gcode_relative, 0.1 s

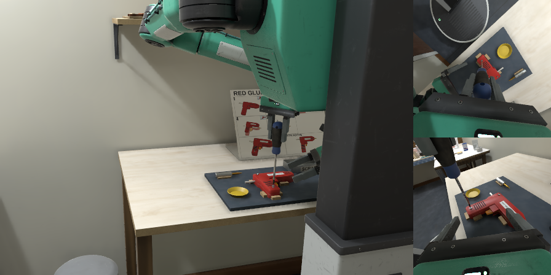R 411 -142 84, 30 83 -47, 94 -34 0, 110. L 394 -66 213, 3 1 -100, 77 64 3, 33. Base. Camera -686 461 562, 92 -26 -29, -27 -96 1

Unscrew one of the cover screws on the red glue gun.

T2 G91 G1 X0.0 Y0.0 Z0.0 A0.0 B0.0 C0.0 S0.3
